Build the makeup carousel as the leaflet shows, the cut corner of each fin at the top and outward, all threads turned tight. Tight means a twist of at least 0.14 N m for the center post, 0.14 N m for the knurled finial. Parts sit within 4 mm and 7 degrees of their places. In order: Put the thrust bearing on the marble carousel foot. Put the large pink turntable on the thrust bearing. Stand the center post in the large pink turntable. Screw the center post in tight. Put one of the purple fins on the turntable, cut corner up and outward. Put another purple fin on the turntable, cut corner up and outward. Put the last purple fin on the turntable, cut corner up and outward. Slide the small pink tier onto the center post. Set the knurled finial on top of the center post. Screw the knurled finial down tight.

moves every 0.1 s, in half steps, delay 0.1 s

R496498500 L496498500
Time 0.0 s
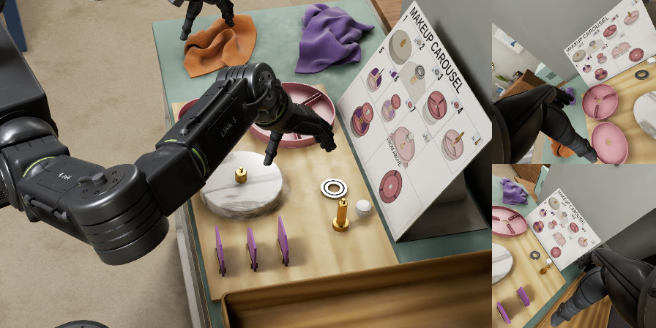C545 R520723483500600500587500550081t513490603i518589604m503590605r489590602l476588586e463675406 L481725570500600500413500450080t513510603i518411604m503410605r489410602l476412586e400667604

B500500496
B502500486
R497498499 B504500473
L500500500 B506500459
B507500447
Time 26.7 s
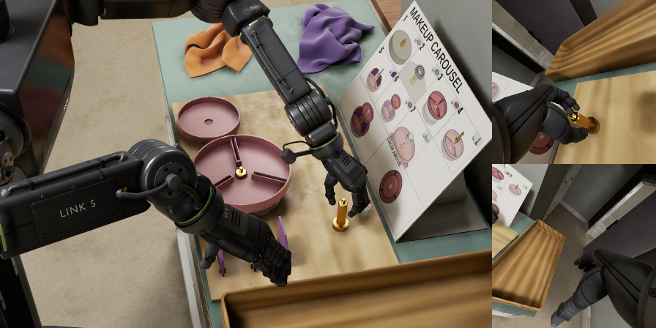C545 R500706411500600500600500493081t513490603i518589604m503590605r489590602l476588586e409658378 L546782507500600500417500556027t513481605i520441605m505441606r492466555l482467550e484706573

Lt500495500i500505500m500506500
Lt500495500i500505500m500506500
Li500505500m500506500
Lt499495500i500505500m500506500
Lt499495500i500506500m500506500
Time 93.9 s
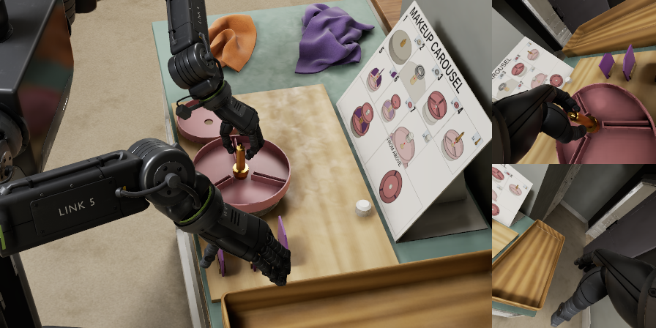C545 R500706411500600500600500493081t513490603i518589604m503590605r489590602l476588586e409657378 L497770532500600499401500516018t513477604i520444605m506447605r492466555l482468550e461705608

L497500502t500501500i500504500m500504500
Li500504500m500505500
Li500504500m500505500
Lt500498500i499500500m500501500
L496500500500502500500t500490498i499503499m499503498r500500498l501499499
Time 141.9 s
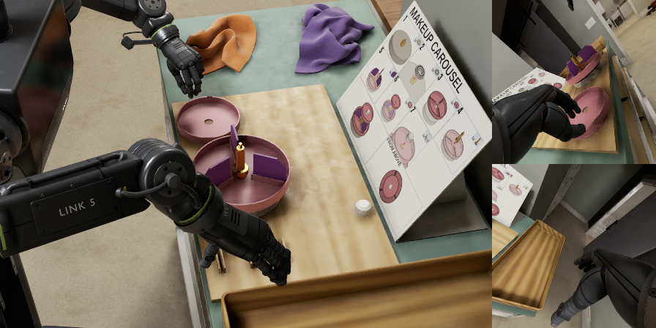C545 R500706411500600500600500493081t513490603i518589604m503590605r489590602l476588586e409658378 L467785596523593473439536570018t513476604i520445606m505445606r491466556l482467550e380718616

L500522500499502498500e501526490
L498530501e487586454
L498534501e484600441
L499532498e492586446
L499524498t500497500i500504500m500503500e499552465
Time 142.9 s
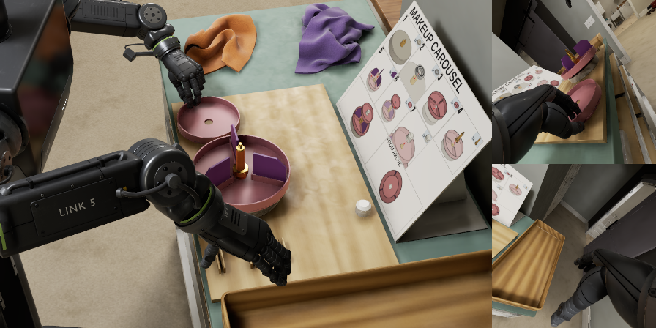C545 R500706411500600500600500493081t513490603i518589604m503590605r489590602l476588586e409658378 L467793596523593473439536570005t513470604i520452606m505452606r491466556l482467550e378736606

Lt500496500i500505499m500505499
Lt500495500i500503499m500501499
Lt500495498i499504498m500503498
Lt501489496i498507498m500506497r500500498l501499498
Lt502483492i497510496m499510495
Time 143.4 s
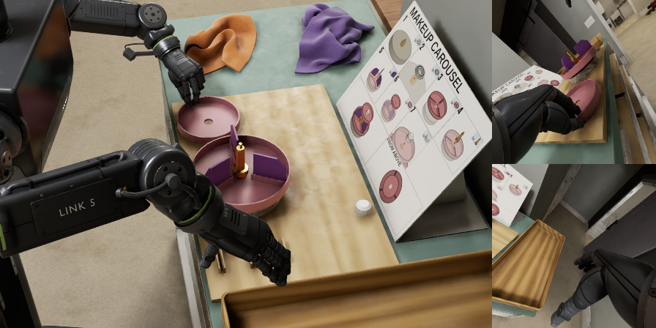C545 R500706411500600500600500493081t513490603i518589604m503590605r489590602l476588586e410658378 L467792596523593473439536570000t513467604i520456606m506456605r492466555l482467549e378736606

Lt502483492i497511496r500500497
L497498499499500498500t502482492m499510495l500500498
L498486501498500497500t502482493r500500498
L498474501495500496500m499509496r500500498l500500498e495486508
L497462499495500496500r500500498l501500498e494472516
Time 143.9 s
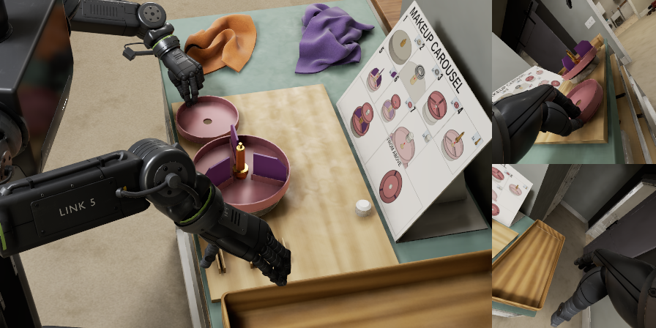C545 R500706411500600500600500493081t513490603i518589604m503590605r489590602l476588586e410658378 L467791596525593472439537570000t513467604i520457606m507457606r492466552l482467547e378735606

L499452498495500496500e492468517
L502438492495502496500m499510494r500500498l500499498
L505426485
L510416475497504499500
L513414468500506500500t503482492r500499498l500499498
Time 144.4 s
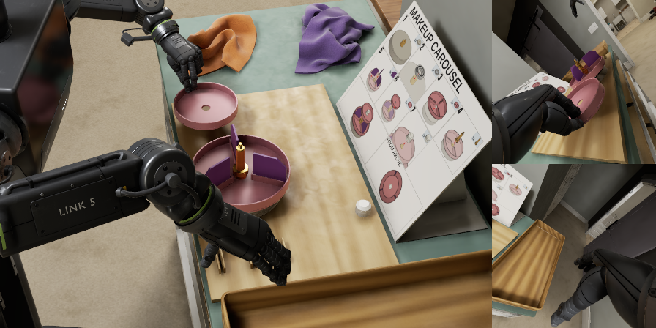C545 R500705411500600500600500493081t513490603i518589604m503590605r489590602l476588586e410658378 L468777594526592469440540570000t513467604i520458606m507457606r492466549l482466544e376728610

L517416460500506500500
L519420455499508498500
L522430446497508499500
L528440437497510499500i497509496r500499499
L532454427497512499500
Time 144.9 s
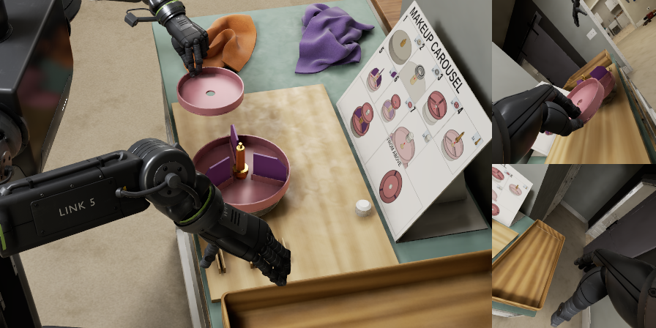C545 R500705411500600500600500493081t513490603i518589604m503590605r489590602l476588586e409658378 L473761583524592468444540573000t513467604i520458606m507457606r492465547l482465543e379721614

L535466421499512498500
L537476417499512498500
L537480417499514498500e577460539
L536484415499514498500e592442541
L536488415499514498500e607426538
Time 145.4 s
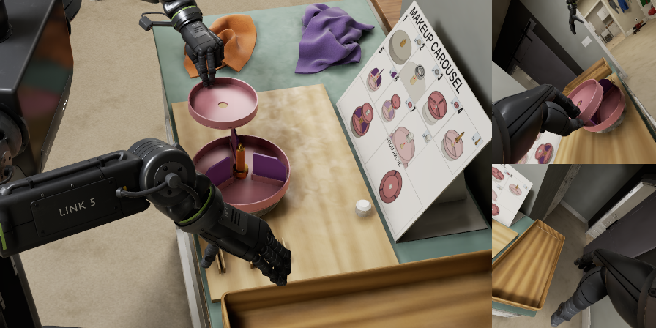C545 R500706411500600500600500493081t513490603i518589604m503590605r489590602l476588586e409658378 L481755566521592466452540578000t513467604i520457606m507457606r492464547l482465543e394713623

L538490414499512498500e618424529
L536492418497512499500e616434518
L529500434497510499500e601450507
L521510451t503482493i498509497m497511494
L511518472499504498500
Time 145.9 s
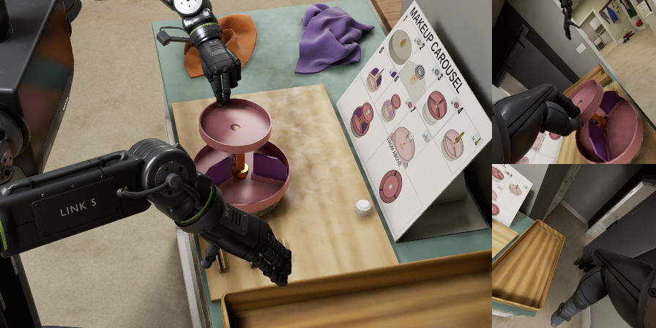C545 R500706411500600500600500493081t513490603i518589604m503590605r489590602l476588586e409657378 L489755549517591463459540582000t513467604i520457606m506457606r492464547l482465543e417700627

L505522485
L500516496t504481492m501507496
Li498508497m502505497
L497502499
Lm500507496
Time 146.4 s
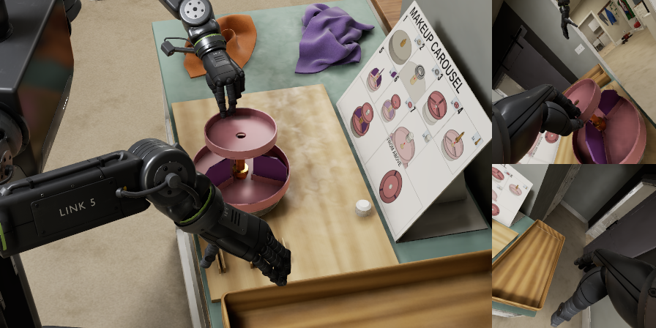C545 R500706411500600500600500493081t513490603i518589604m503590605r489590602l476588586e409657378 L490758548517591463460541582000t513468604i520458606m505457606r492464547l482465543e421699626

Lm499509495
L498500501
L500506500504500502500
L499514498508500505500
L501518497510500505500
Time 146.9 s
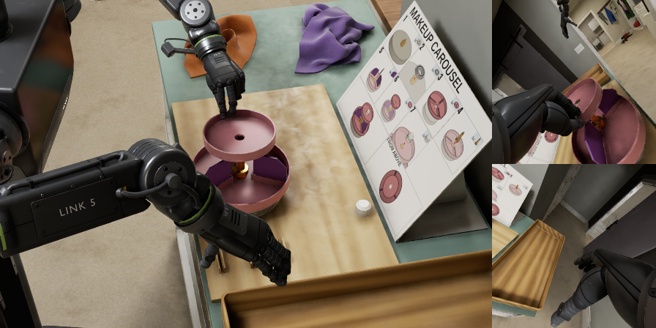C545 R500705411500600500600500493081t513490603i518589604m503590605r489590602l476588586e409657378 L490759548516592465459539583000t513468604i520458606m504457606r492464547l482465543e423698626

L501520497510500505500
hold
L497506499
L496500500502500499500
hold
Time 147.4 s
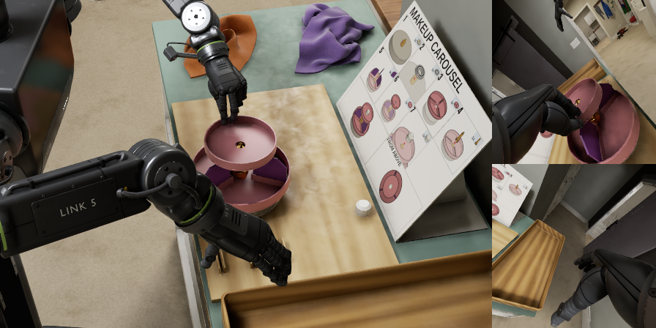C545 R500706411500600500600500493081t513490603i518589604m503590605r489590602l476588586e409657378 L490762547514594470458533585000t513468604i520458606m504457606r492464547l482465543e426697626

hold
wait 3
L497498499
hold
hold
L496502500
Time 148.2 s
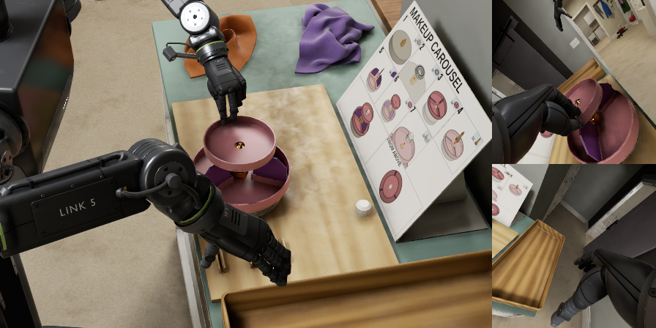C545 R500706411500600500600500493081t513490603i518589604m503590605r489590602l476588586e409657378 L490762547514594470459533585000t513468604i520458606m504457606r492464547l482465543e426697626

L496508500
L497508499
L498506497
L498504497
L499506498
